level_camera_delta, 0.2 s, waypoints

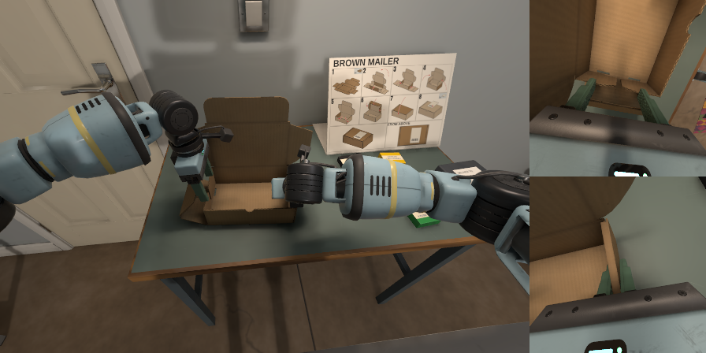R 71 478 392, -2 81 59, 100 0 3, 9. L -152 426 372, 10 100 1, 4 0 -100, 75. Base. Head -6 47. Camera 504, 0 73 68, 100 0 0

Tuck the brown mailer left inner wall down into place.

R500505500502499500498 L500510500498500500496 B500500500
